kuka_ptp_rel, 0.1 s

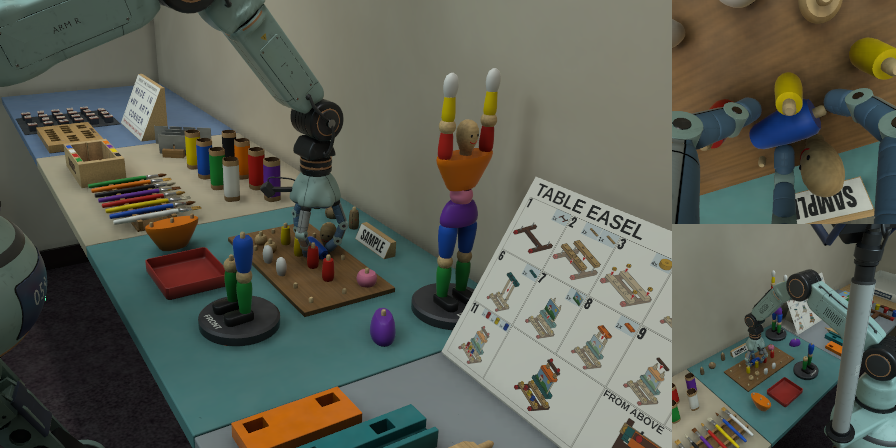R joints -20 56 79 -4 39 -31, 531 210 33, -1 -1 -100, 59 81 -1, 51, tips 0 -29 147, 37 22 147, -25 15 147. Torso joints 287. Base. Camera 318 -963 593, 20 90 -40, 98 -20 2

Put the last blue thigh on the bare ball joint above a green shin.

GRIP(48.0)
SET_index({index_x -1.4, index_y -0.7, index_z 0.0})
